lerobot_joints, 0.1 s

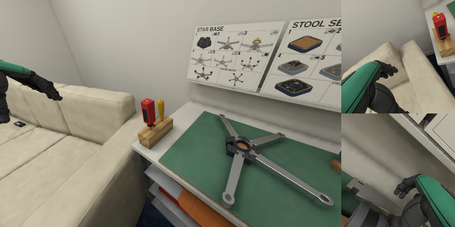R joints 120 88 -113 43 102 -49 -12, 419 -816 70, 2 -1 -100, 81 -59 2, 43, tips 15 18 124, 24 76 125, 6 75 125, -10 40 66, -21 39 59. L joints 135 88 -87 113 96 -86 16, 458 363 285, 0 -1 -100, -98 20 0, 96, tips 15 12 123, 21 -106 124, 4 -106 125, -13 -107 122, -28 -104 102. Torso joints 170. Base. Head 0 20. Camera 193 0 432, 84 0 -54, 0 -100 0
{"right_j1.pos": 120.0, "right_j2.pos": 87.9, "right_j3.pos": -112.7, "right_j4.pos": 42.8, "right_j5.pos": 102.0, "right_j6.pos": -49.4, "right_j7.pos": -11.9, "right_grip.pos": 45, "right_thumb_x.pos": 15.2, "right_thumb_y.pos": 18.0, "right_thumb_z.pos": 124.3, "right_index_x.pos": 23.5, "right_index_y.pos": 76.3, "right_index_z.pos": 125.4, "right_middle_x.pos": 6.2, "right_middle_y.pos": 75.4, "right_middle_z.pos": 125.0, "right_ring_x.pos": -10.1, "right_ring_y.pos": 39.6, "right_ring_z.pos": 66.1, "right_little_x.pos": -21.0, "right_little_y.pos": 38.8, "right_little_z.pos": 59.5, "left_j1.pos": 134.6, "left_j2.pos": 88.1, "left_j3.pos": -86.7, "left_j4.pos": 113.2, "left_j5.pos": 95.9, "left_j6.pos": -86.0, "left_j7.pos": 16.0, "left_grip.pos": 100, "left_thumb_x.pos": 15.1, "left_thumb_y.pos": 12.0, "left_thumb_z.pos": 123.1, "left_index_x.pos": 21.1, "left_index_y.pos": -105.7, "left_index_z.pos": 124.2, "left_middle_x.pos": 4.0, "left_middle_y.pos": -106.2, "left_middle_z.pos": 125.3, "left_ring_x.pos": -12.5, "left_ring_y.pos": -106.9, "left_ring_z.pos": 121.5, "left_little_x.pos": -28.1, "left_little_y.pos": -104.4, "left_little_z.pos": 102.2, "t1.pos": 169.8, "forward.pos": 0.0, "left.pos": 0.0, "turn_left.pos": 0.0, "pan.pos": 0.1, "tilt.pos": 20.2}

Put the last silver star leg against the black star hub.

{"right_j1.pos": 119.0, "right_j2.pos": 85.9, "right_j3.pos": -113.3, "right_j4.pos": 39.8, "right_j5.pos": 104.3, "right_j6.pos": -50.3, "right_j7.pos": -13.4, "right_grip.pos": 46, "right_thumb_x.pos": 15.3, "right_thumb_y.pos": 17.0, "right_thumb_z.pos": 124.4, "right_index_x.pos": 23.5, "right_index_y.pos": 75.6, "right_index_z.pos": 124.9, "right_middle_x.pos": 6.2, "right_middle_y.pos": 75.9, "right_middle_z.pos": 125.1, "right_ring_x.pos": -10.2, "right_ring_y.pos": 39.5, "right_ring_z.pos": 66.2, "right_little_x.pos": -20.6, "right_little_y.pos": 38.8, "right_little_z.pos": 59.7, "left_j1.pos": 134.7, "left_j2.pos": 88.2, "left_j3.pos": -86.7, "left_j4.pos": 113.2, "left_j5.pos": 96.0, "left_j6.pos": -86.0, "left_j7.pos": 16.0, "left_grip.pos": 100, "left_thumb_x.pos": 15.1, "left_thumb_y.pos": 12.0, "left_thumb_z.pos": 123.1, "left_index_x.pos": 21.1, "left_index_y.pos": -105.7, "left_index_z.pos": 124.2, "left_middle_x.pos": 4.0, "left_middle_y.pos": -106.2, "left_middle_z.pos": 125.3, "left_ring_x.pos": -12.5, "left_ring_y.pos": -106.9, "left_ring_z.pos": 121.5, "left_little_x.pos": -28.1, "left_little_y.pos": -104.4, "left_little_z.pos": 102.2, "t1.pos": 169.8, "forward.pos": 0.0, "left.pos": 0.0, "turn_left.pos": 0.0, "pan.pos": 0.1, "tilt.pos": 20.2}
